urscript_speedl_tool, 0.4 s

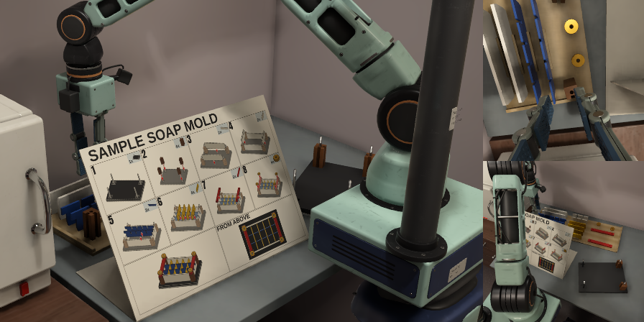R -269 644 1300, 1 100 -1, 80 -1 -60, 33. Base. Camera 796, 1 43 90, 100 -3 0

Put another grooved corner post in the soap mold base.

speedl(in_tool([0.000, 0.000, 0.000, 0.00, 0.00, 0.00]), a=5)
rq_move(195)
set_base([-0.029, 0.033, 0.000])
